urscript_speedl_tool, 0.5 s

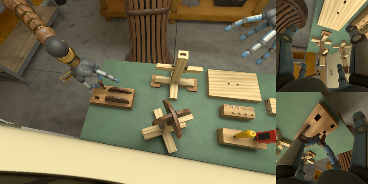R -285 662 371, 27 96 -5, 17 0 99, 24, tips 0 -22 178, 127 0 171, 0 22 178, -126 0 172. L 462 533 464, -57 82 -10, 70 41 -59, 195, tips 0 110 179, 110 0 178, 0 -110 178, -109 0 179. Base. Camera 802, -8 91 41, 100 8 0

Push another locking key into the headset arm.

speedl(in_tool([-0.174, 0.052, -0.057, 0.09, -0.05, -0.02]), a=5) # right
rq_move(242) # right
set_thumb([0.000, 0.000, 0.000]) # right
set_index([0.000, 0.000, 0.000]) # right
set_middle([0.000, 0.000, 0.000]) # right
set_ring([0.000, 0.000, 0.000]) # right
speedl(in_tool([0.000, 0.000, 0.000, 0.00, 0.00, 0.00]), a=5) # left
rq_move(0) # left
set_thumb([0.000, 0.000, 0.000]) # left
set_index([0.000, 0.000, 0.000]) # left
set_middle([0.000, 0.000, 0.000]) # left
set_ring([0.000, 0.000, 0.000]) # left
set_base([0.000, 0.000, 0.000])
